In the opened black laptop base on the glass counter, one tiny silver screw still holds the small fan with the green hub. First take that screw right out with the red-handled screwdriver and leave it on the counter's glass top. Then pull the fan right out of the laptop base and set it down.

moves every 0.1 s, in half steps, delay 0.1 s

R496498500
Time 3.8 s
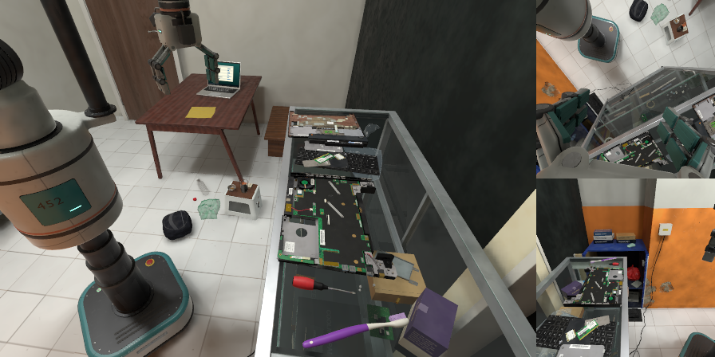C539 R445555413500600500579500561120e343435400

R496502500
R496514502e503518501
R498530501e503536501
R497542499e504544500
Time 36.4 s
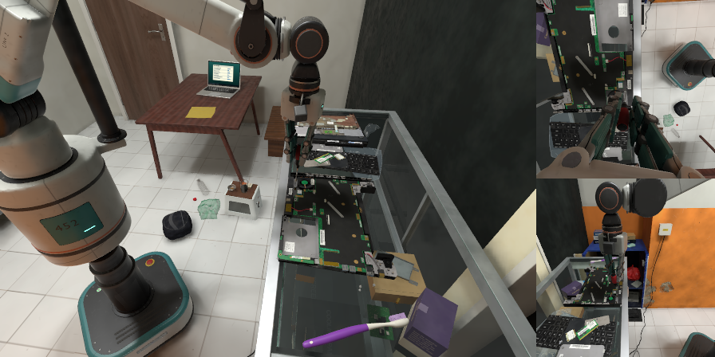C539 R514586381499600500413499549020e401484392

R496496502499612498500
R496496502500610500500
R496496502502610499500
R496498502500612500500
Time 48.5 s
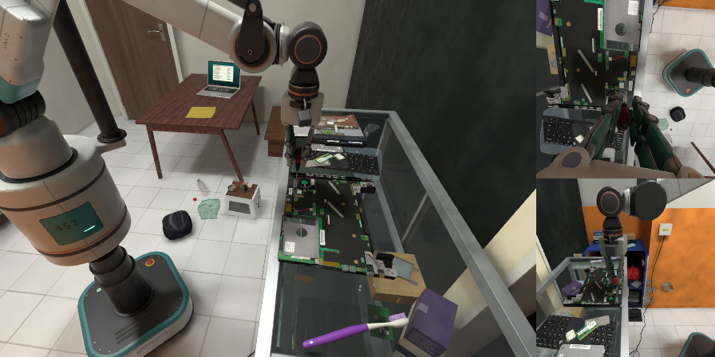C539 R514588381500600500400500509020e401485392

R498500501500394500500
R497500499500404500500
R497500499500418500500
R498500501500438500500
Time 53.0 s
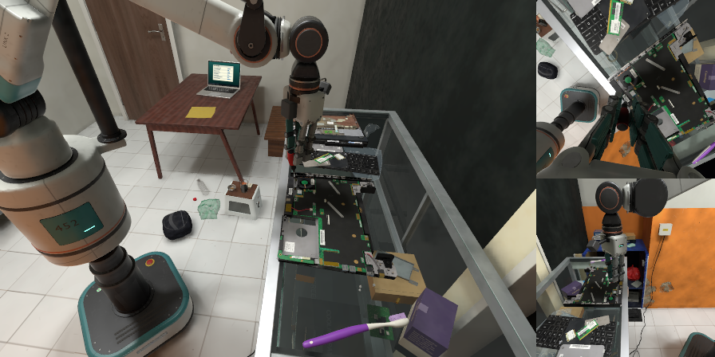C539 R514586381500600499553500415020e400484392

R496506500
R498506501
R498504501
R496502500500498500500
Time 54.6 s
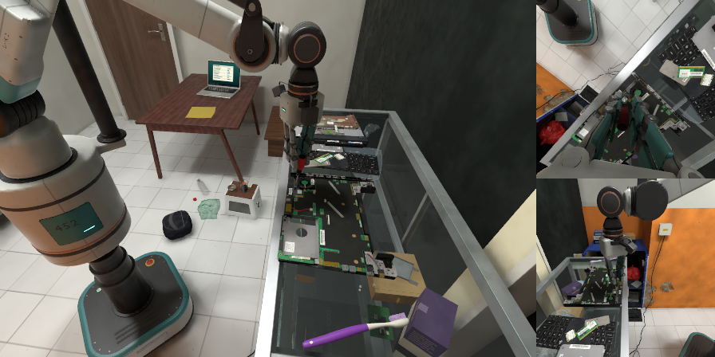C539 R514588381500600499588500547020e401485392

R494500501503394501500
R494500501500394500500
R496500502501392502500
R496500500501392502500
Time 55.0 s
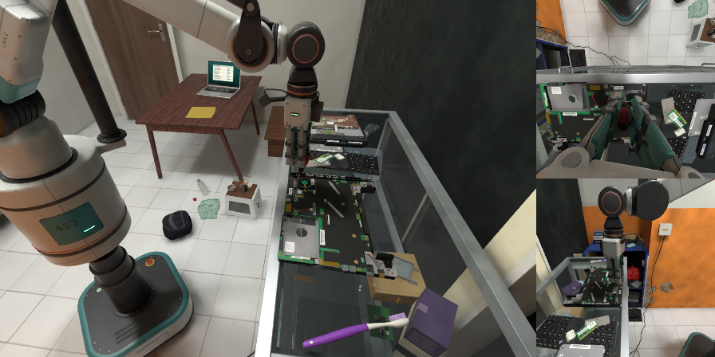C539 R514588381501600500517500599020e401484392

R496500500501392502500
R496500500501392502500
R498500501499392503500
R497500499499392503500
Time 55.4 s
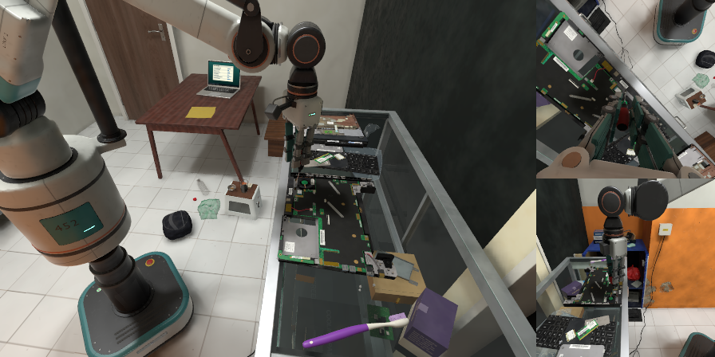C539 R514588381501600500448500585020e401484392

R497500499501392502500
R497500499501392502500
R498500501498392501500
R498500501498392501500
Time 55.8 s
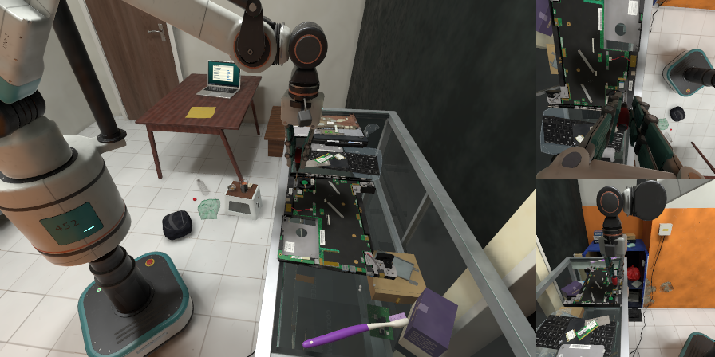C539 R514588381500600501402500520020e401485391

R498500501500394500500
R497500499500404500500
R498500501500418500500
R498500501498438501500
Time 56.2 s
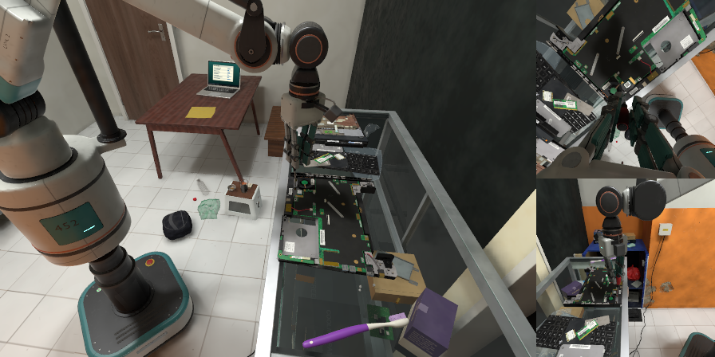C539 R514588381500600500419500441020e402485392

R498500501498456501500
R496500500500476500500
hold
hold
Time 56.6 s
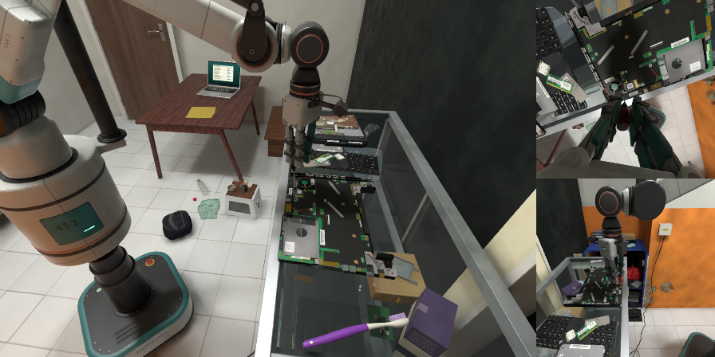C539 R514588381500600500433500426020e402485392

hold
R496496502
R495490503
R495486503500502500500
R496484500499508498500
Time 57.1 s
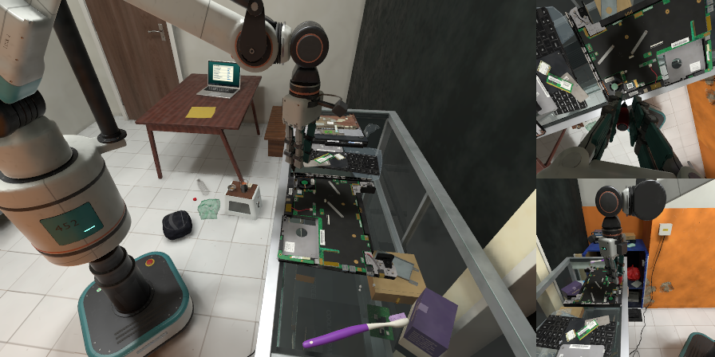C539 R514588381499600500433499426020e401485392

R497488499499522498500
R498494501500540500500
R498496501500566500500
R496496500500588500500
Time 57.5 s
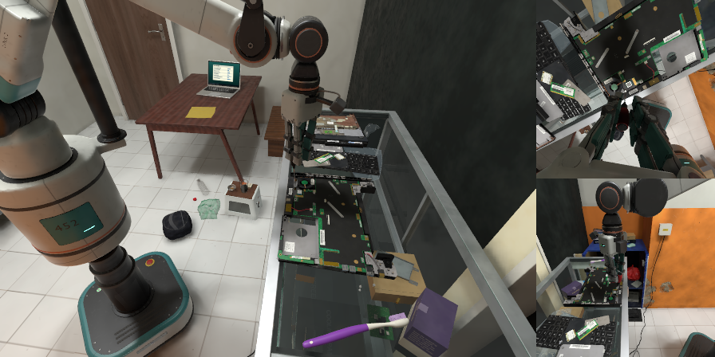C539 R514586381499600500417499445020e401484392

R496496500500602500500
R496496500500608500500
R498496501499610498500
R498496501499610498500
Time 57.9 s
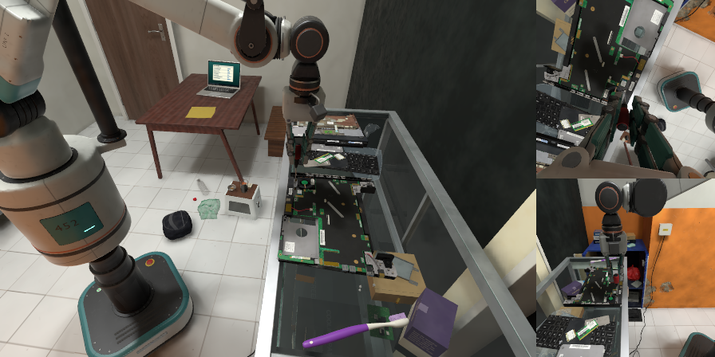C539 R514586381499600500402499520020e401484392

R496496502500610500500
R496496500500612500500
R496496500500612500500
R496496502502610499500
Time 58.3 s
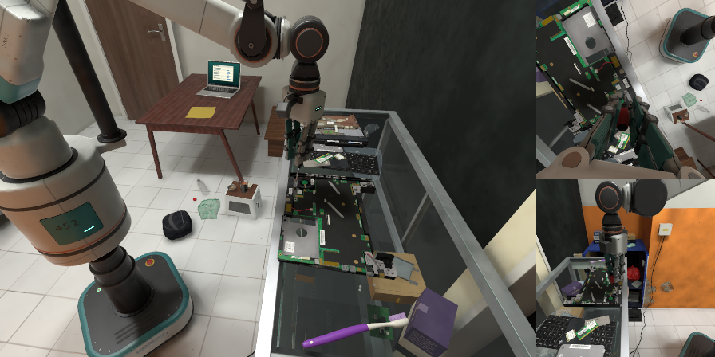C539 R514586381499600500442500581020e401484392

R498498501499610498500
R497498499500610500500
R496496502500612500500
R496496500500612500500
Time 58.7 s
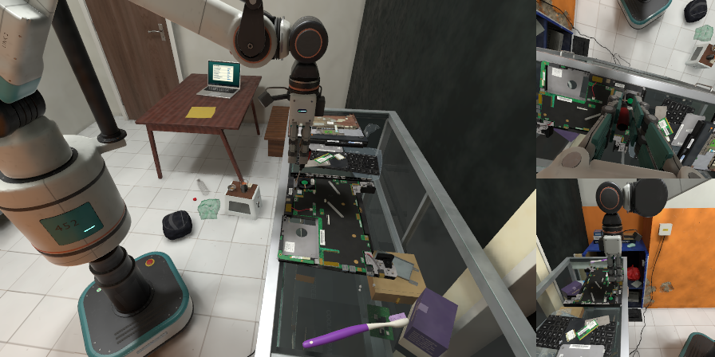C539 R514586381500600501533500594020e400484392

R496496502499610498500
R498496501499610498500
R498496501500612500500
R497496499502612499500
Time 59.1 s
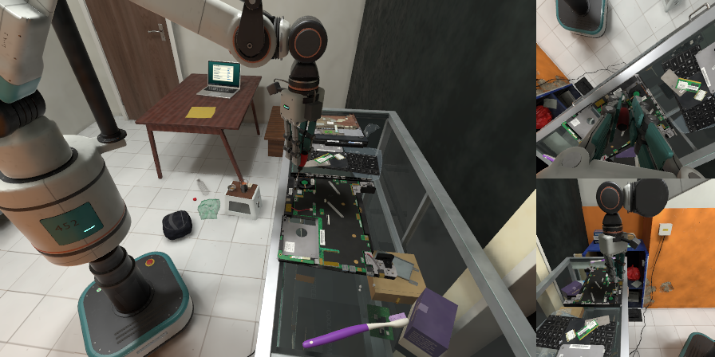C539 R514586381500600500588500547020e400484392

R497496499499610498500
R496496500499610498500
R496496502500606500500
R497496499500598500500
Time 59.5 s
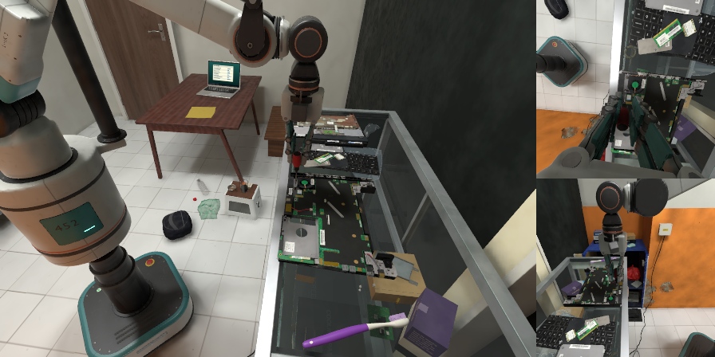C539 R514586381500600500593499464020e400484392

R497496499500578500500
R496496500499556498500
R496496500499530498500
R496496502500510500500
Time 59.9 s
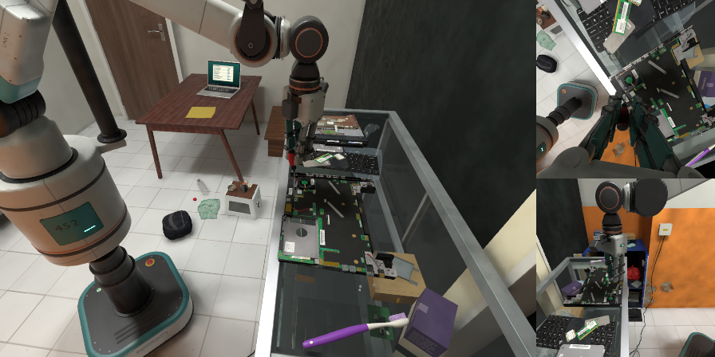C539 R514586381500600499556500417020e400484392

hold
hold
R497502499
R497506499
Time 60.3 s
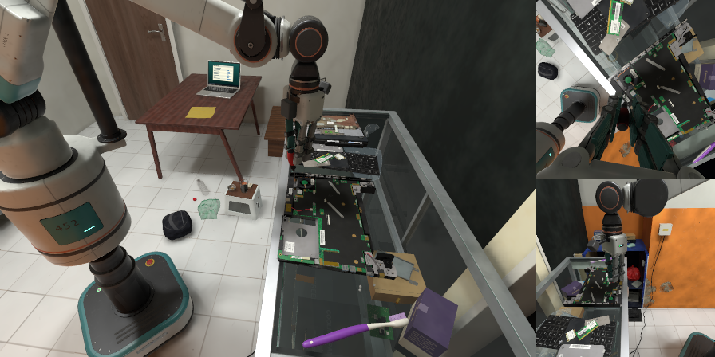C539 R514586381500600499553500415020e401484392

R497506499
R496504500
R496502500
R496500502500494500500
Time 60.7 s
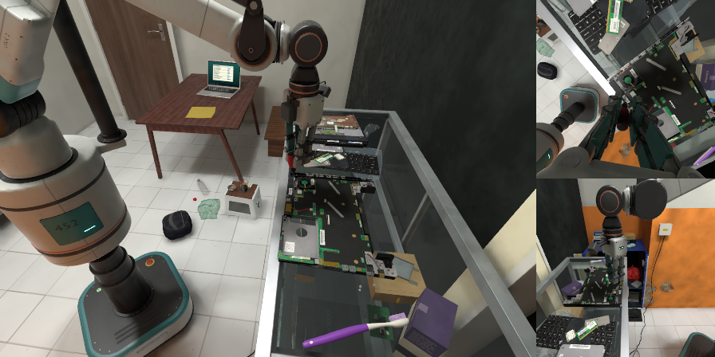C539 R514588381500600499553500415020e401485392

R498500501500482500500
R498502501500468500500
R498502501500448500500
R499500503502430499500
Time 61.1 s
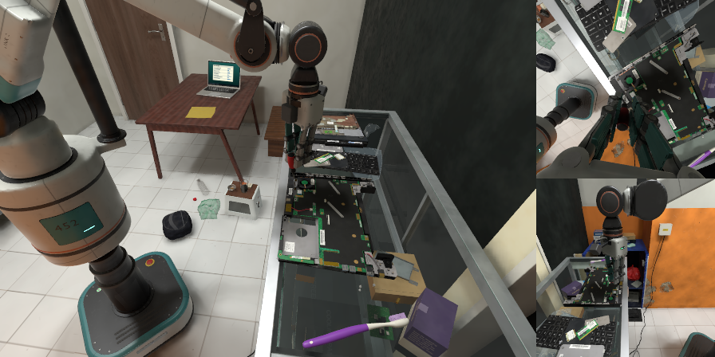C539 R514588381500600499563500423020e401485392

R499500503502412499500
R496500502500398500500
R496500502500392500500
R496500500500392500500
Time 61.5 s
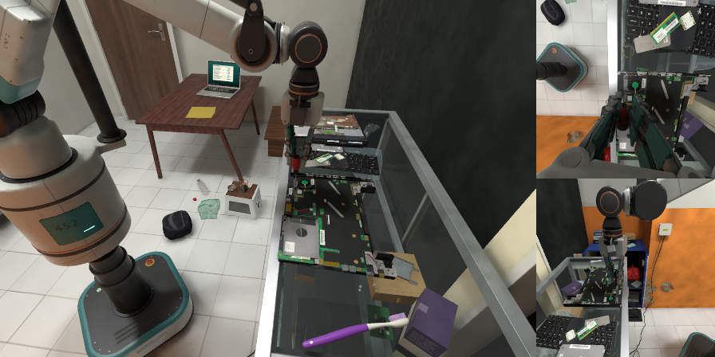C539 R514588381500600500597500477020e401485392

R496500500502394499500
R496500500502392499500
R496500502500392500500
R496500502500394500500
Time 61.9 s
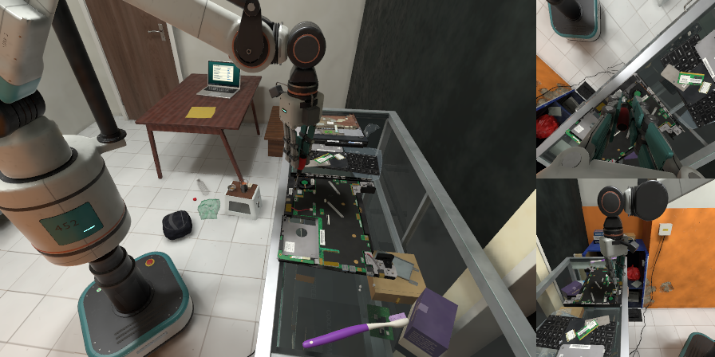C539 R514588381501600500583499556020e401484392

R496500502501392502500
R496500502501392502500
R496500502501392502500
R496500500500392500500
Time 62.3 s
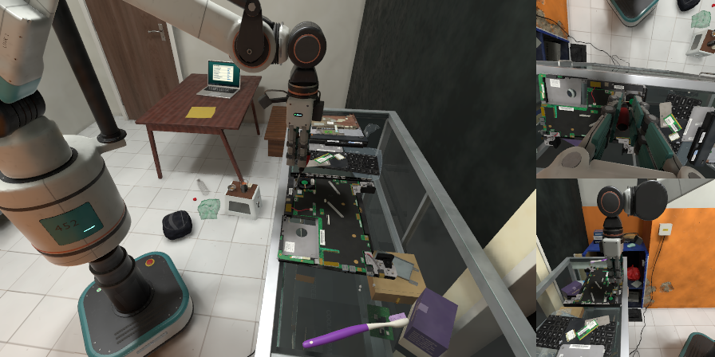C539 R514588381500600500506500600020e401485392

R496500500501392502500
R497500499501392502500
R498500501501392502500
R496500502500394500500
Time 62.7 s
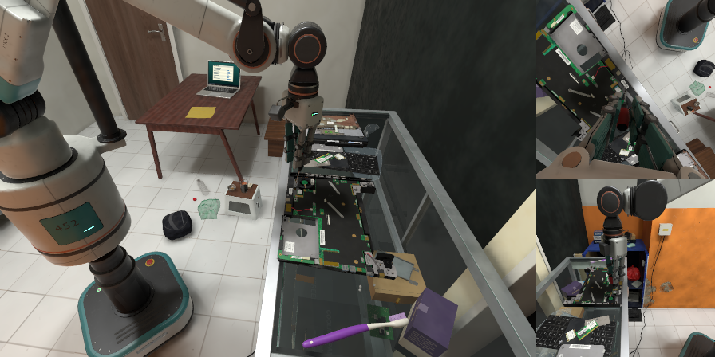C539 R514588381500600500431500572020e401485392

R496500502500394500500
R496500502500392500500
R498500501501392502500
R498500501501394502500
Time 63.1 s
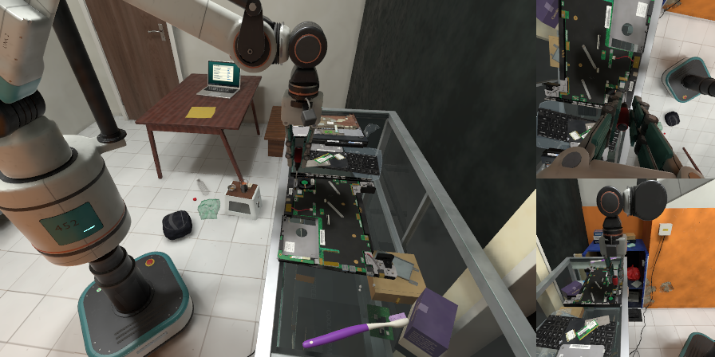C539 R514588381500600500400500509020e401485392

R496500502500404500500
R496500502500418500500
R496500502500438500500
R496500502500456500500
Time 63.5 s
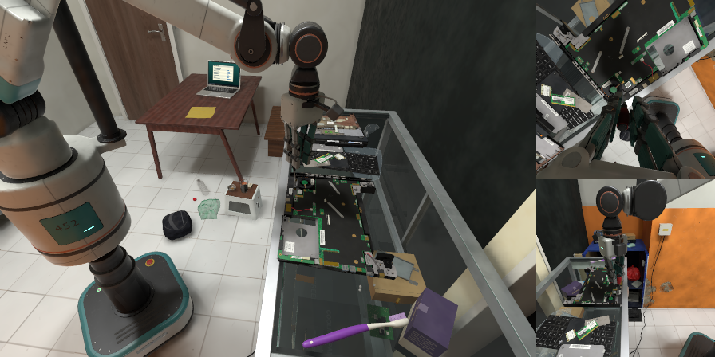C539 R514588381500600500422500437020e401485392

R496500500500476500500
hold
hold
R496494502
